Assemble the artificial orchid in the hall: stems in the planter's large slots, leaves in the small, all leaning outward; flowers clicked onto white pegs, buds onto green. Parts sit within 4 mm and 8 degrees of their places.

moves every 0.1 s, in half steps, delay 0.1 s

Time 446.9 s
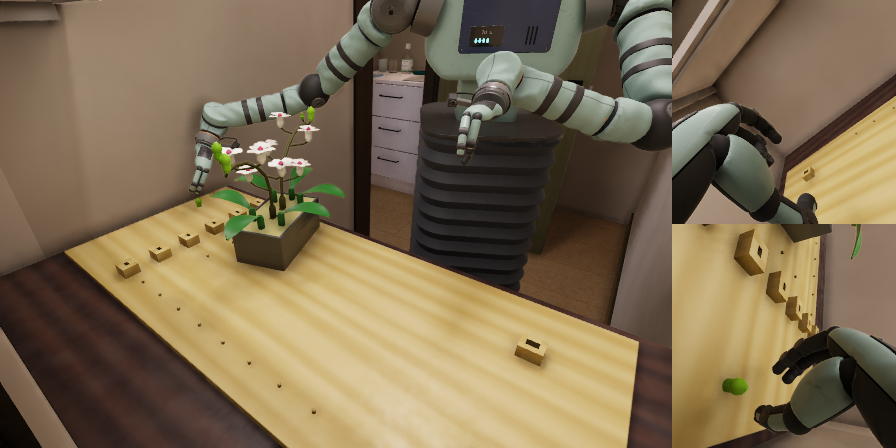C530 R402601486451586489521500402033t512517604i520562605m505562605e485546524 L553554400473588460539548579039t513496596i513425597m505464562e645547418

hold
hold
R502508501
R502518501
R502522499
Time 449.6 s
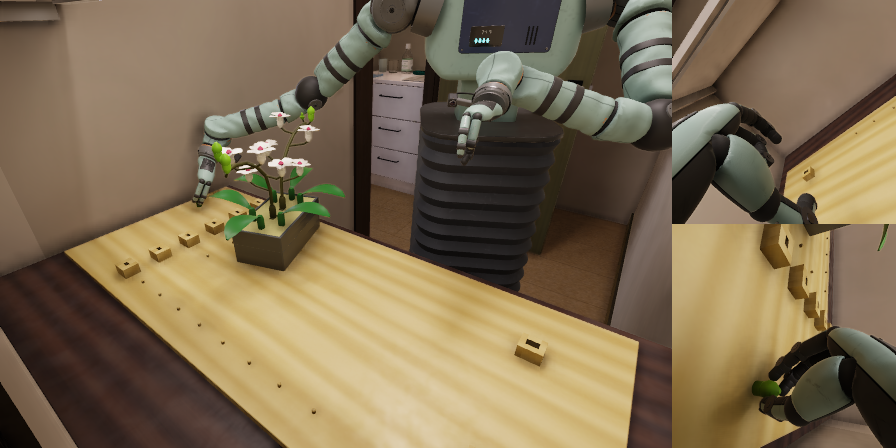C530 R402610486451587490521500402013t512525605i520553605m505547605e484546518 L553554400473588460539548579039t513496596i513425597m505464562e645547418

Rt501506499i500498500
R502492501t500504499
R502488501t500504499i500498500m500498499
R502482501t500504499i499496499
R504478501t500505499m500497499
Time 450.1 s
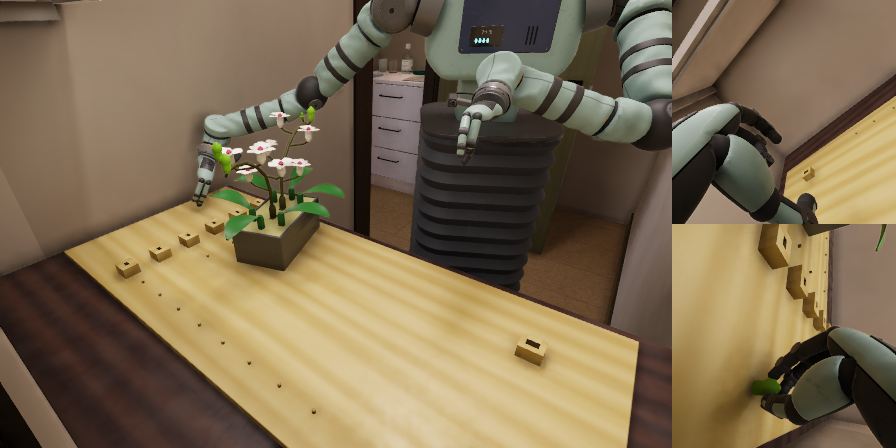C530 R402609486451587490521500402009t513528604i520553605m505547605e484546519 L553554400473588460539548579039t513496596i513425597m505464562e645547418

R504476499
R502478499
R502486501i500496499
Rt500506499
R502496499
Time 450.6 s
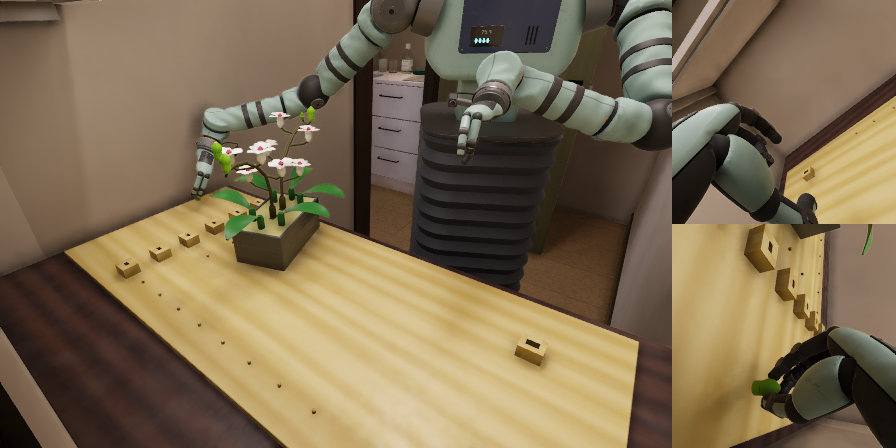C530 R402604486451587490521500402008t513528604i520552605m505546605e485546522 L553554400473588460539548579039t513496596i513425597m505464562e645547418

hold
Rt501506498i499495498m500497499
hold
R506488500
R510476499
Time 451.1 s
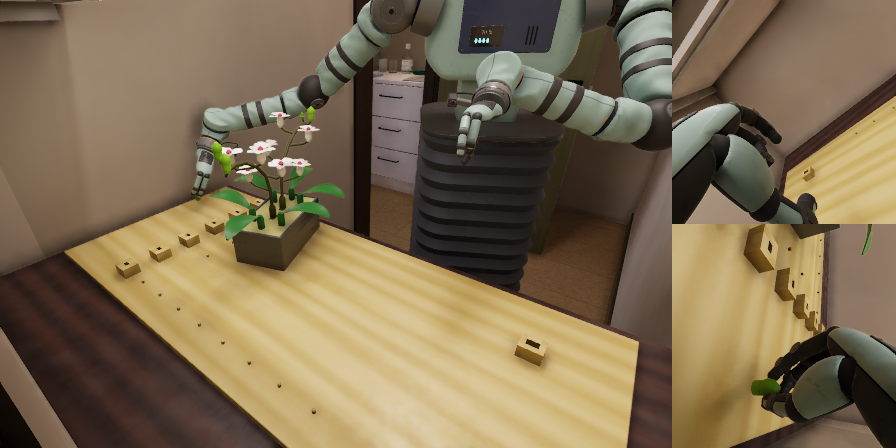C530 R402604486451587490521500402007t512529604i520552605m505545604e485546522 L553554400473588460539548579039t513496596i513425597m505464562e645547418

R520460496500494500500
R536446494502484499500
R550436492502474499500t501507498i499495499m500499500
R559426489501470498500t501508498
R563422488501468498500t501509497i499494498m500498499
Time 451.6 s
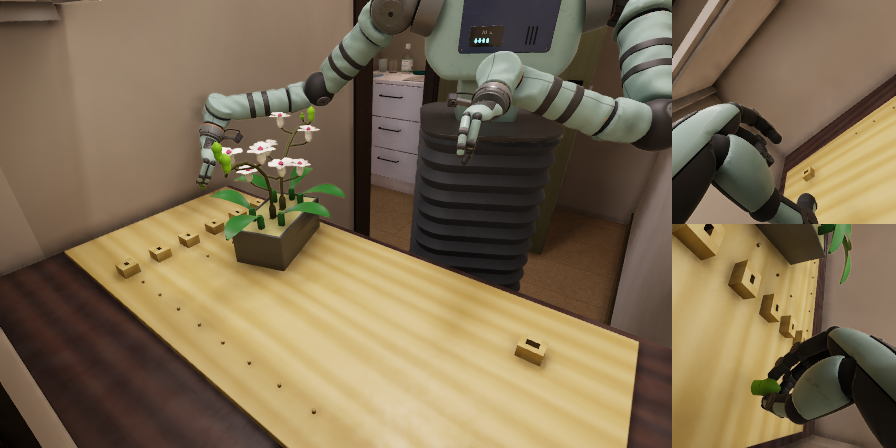C530 R409593484452587486531502405007t512529604i520552605m505545604e489545531 L553554400473588460539548579039t513496596i513425597m505464562e645547418

R566424489501468498500i499493498m500497499
R568424489501468498500
R568424489501466496500
R569426488499466496500
R569426488499468496500
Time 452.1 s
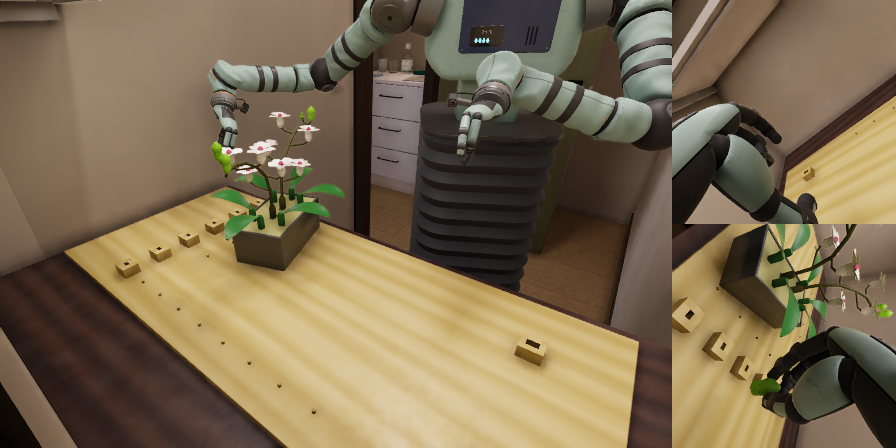C530 R427573481460588475557503418006t512529604i521552605m505544605e492536544 L553554400473588460539548579039t513496596i513425597m505464562e645547418

R572428490498468494500
R572430490496468495500
R574430491496468495500
R577434492496466495500
R577436494494466495500e501470518
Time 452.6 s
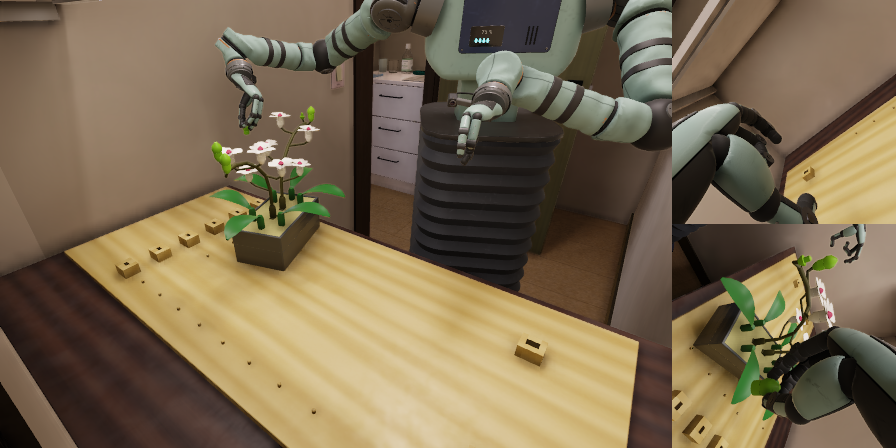C530 R446555478472589464579500438006t512529604i521552605m505544605e492525553 L553554400473588460539548579039t513496596i513425597m505464562e645547418

R582440495494468495500
R583450499494470495500e510486514
R580458502495472497500e515504508
R571472502495474497500
R559490504495478497500t502509498i498493498m500499500
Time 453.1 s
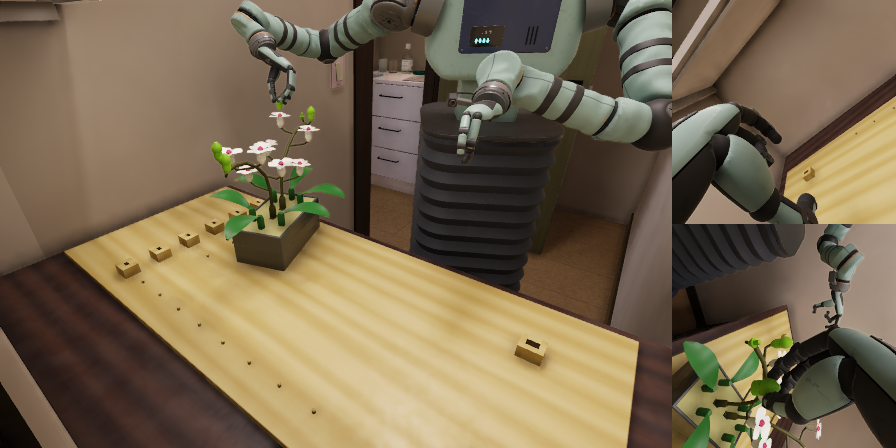C530 R468541477485588454593496463006t512529604i521552605m505544605e495520558 L553554400473588460539548579039t513496596i513425597m505464562e645547418

R543504504495484497500
R523512502497490497500t502507499
R508510500t502505498i499494498m500500499
hold
R502498499t501506498
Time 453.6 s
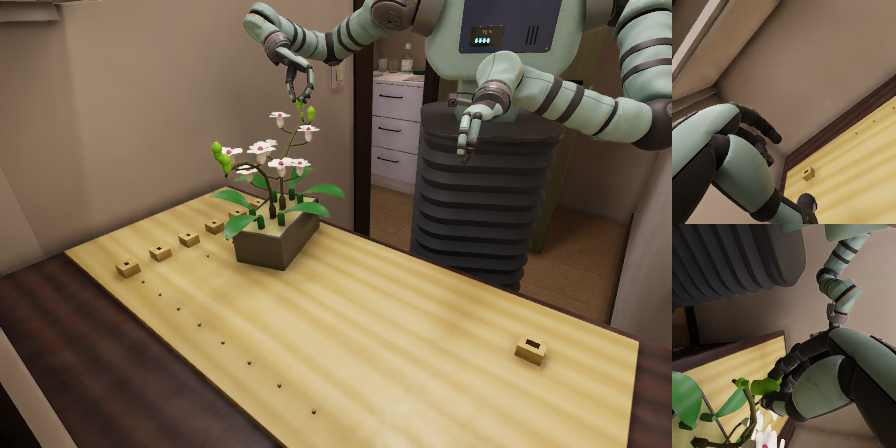C530 R478542478493587451597493475007t513529605i520552605m505544605e498522559 L553554400473588460539548579039t513496596i513425597m505464562e645547418

hold
hold
R508500500498500501500
R512502499497500503500
R510500499
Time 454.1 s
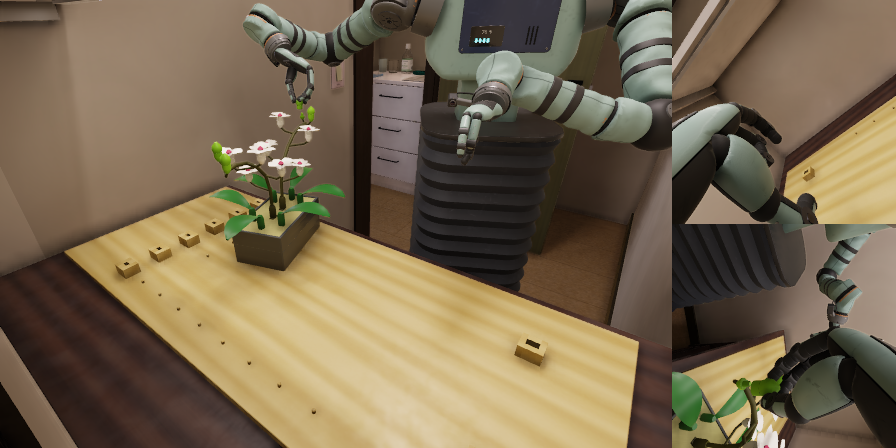C530 R478542478493586450597493475007t513529604i520552605m505545604e499522559 L553554400473588460539548579039t513496596i513425597m505464562e645547418

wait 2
R502498499
hold
R502498499
Rm500501501
hold
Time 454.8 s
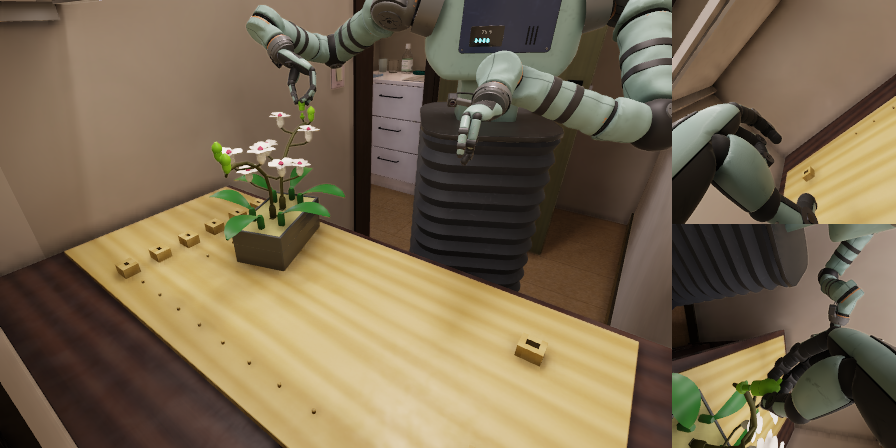C530 R479543478492586449597494475007t513529604i520552605m505545604e500524559 L553554400473588460539548579039t513496596i513425597m505464562e645547418

hold
hold
R504498499
hold
hold
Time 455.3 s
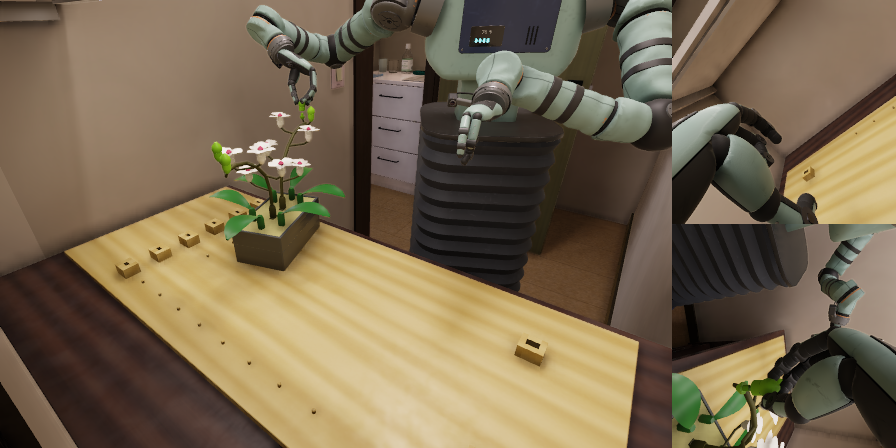C530 R480543478492586449597494475007t513529604i520552605m505545605e500524559 L553554400473588460539548579039t513496596i513425597m505464562e645547418

hold
R500498500
R500498500499500498500
R500500500
R502504499
R503504497
hold
